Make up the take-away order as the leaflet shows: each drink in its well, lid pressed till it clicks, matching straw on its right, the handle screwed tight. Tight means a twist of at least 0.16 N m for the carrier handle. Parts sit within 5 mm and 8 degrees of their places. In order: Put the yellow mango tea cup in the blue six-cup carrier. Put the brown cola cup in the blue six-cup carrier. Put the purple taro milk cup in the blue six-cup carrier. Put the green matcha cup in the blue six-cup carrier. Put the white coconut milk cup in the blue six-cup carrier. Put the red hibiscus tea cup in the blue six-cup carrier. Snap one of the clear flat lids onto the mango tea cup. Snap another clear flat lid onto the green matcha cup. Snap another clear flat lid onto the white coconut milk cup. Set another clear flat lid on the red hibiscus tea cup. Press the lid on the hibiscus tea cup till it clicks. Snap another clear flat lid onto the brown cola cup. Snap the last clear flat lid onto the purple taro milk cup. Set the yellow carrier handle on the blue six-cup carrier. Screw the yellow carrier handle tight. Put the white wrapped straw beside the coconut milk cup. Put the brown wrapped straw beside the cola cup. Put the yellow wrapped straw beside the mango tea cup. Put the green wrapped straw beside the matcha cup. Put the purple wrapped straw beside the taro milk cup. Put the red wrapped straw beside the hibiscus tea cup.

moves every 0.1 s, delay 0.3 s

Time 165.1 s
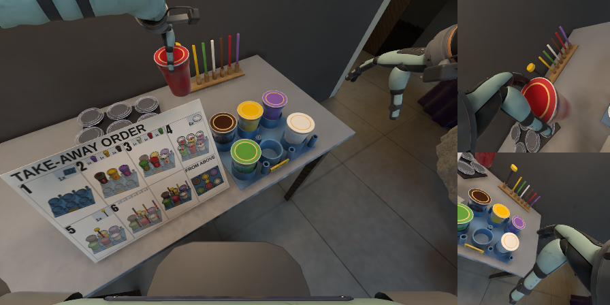C556 R574566328500600500475500597080t509476596i519602598m503601603e633533254 L470569368500600500521500402081t506508603i520413602m503413605e415520301 E500552

L547483480500507499500
L548483480500506499500
L548483480500506499500
L548487480500506500500
L548492480501506500500
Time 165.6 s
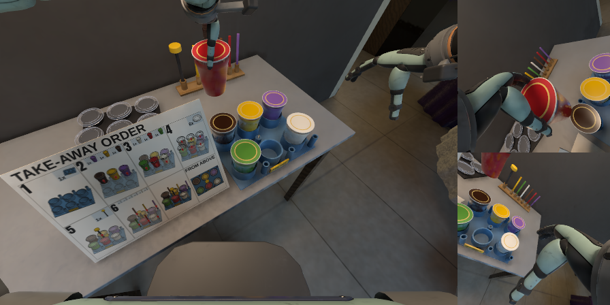C556 R574567328500600500475500597080t509476596i519602598m503601603e633533254 L497560358500600500509500400081t506508603i520413602m503413605e432514304 E500552

L547500480501506499500
L545510480500507499500
L539523483500507499500
L531535487501506499500
L521544491501506499500
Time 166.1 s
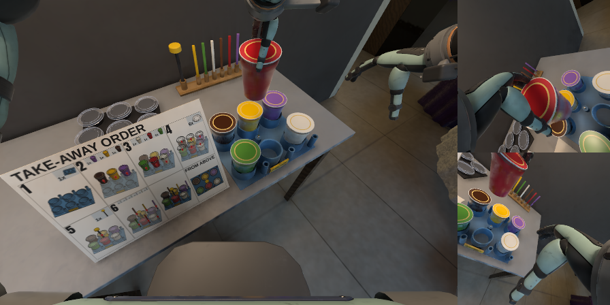C556 R574567328500600500475500597080t509476596i519602598m503601603e632533254 L524558348500600500497500400081t506508603i520413602m503413605e453513304 E500552

L512549494500506500500
L505551496500506500500
L501551497500506499500
L499547498500506499500
L498541499500506499500e500526505
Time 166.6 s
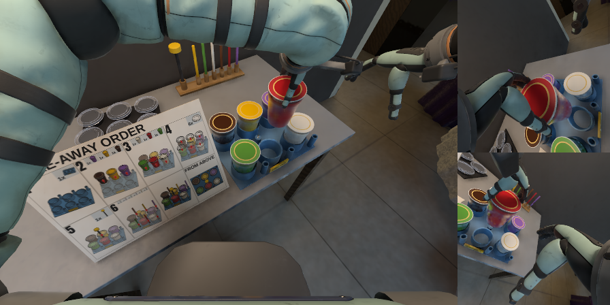C556 R574567328500600500475500597080t509476596i519602598m503601603e632533254 L538581343499600500486500401081t506508603i520413602m503413605e461526307 E500552

L497531499
L497520499500502500500
R499498498 L498509499
hold
hold
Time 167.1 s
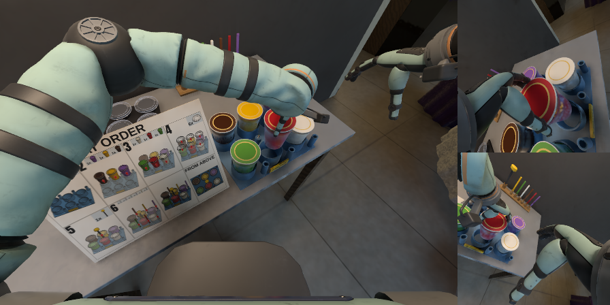C556 R574566328500600500475500597080t509476596i519602598m503601603e632533254 L538603343500600500477500403081t506508603i520413602m503413605e461537309 E500552

hold
hold
hold
L497497498
hold
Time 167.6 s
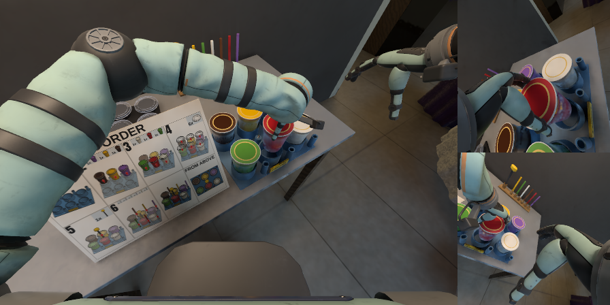C556 R574566328500600500475500597080t509476596i519602598m503601603e632533254 L538606343500600500476500403081t506508603i520413602m503413605e461539310 E500552

hold
hold
L499497499
hold
hold
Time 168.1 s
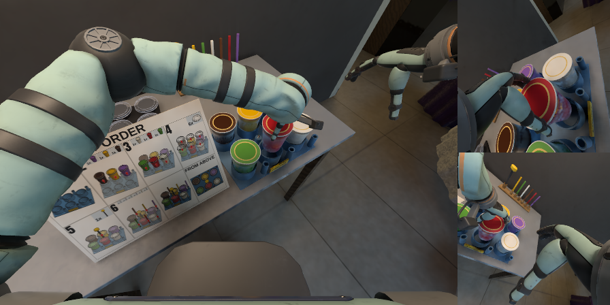C556 R574566328500600500475500597080t509476596i519602598m503601603e632533254 L538606343500600500476500403081t506508603i520413602m503413605e461539310 E500552

L499504499
L500512499
L500516499
L499519500
L499518501
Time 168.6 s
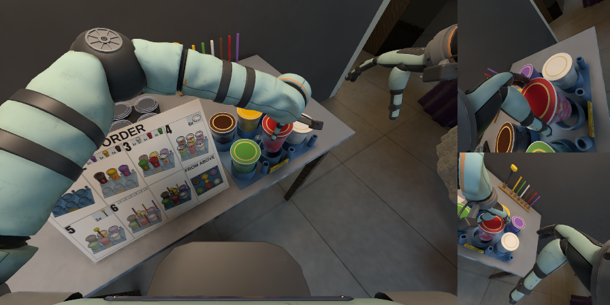C556 R574566328500600500475500597080t509476596i519602598m503601603e632533254 L538608343500600500476500403081t506508603i520413602m503413605e461541310 E500552

L499516501
L499511501
L499507501
L499502501
Lt505479503
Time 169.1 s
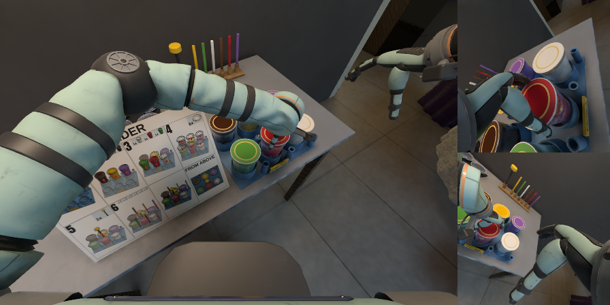C556 R574566328500600500475500597080t509476596i519602598m503601603e632533255 L538618343499600498476498403081t505509602i520414602m503415605e463548310 E500552

L499501501t506479503
Lt507479503
Lt510498501i500496500m500492499
Lt513507499i502486495m500485497
Lt511512496i502486495m500485496
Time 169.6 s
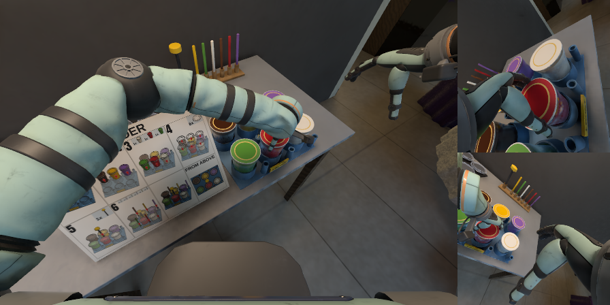C556 R574566328500600500475500597080t509476596i519602598m503601603e632533255 L538619343499600498476498403081t506510602i520414602m503415605e463549310 E500552

Lt506513494i501486493m500487496
L499500499t501513493m500494499
Lt501510493i499497499m500499501
Lt504504498i498503503
L499498498t505500500i498505504
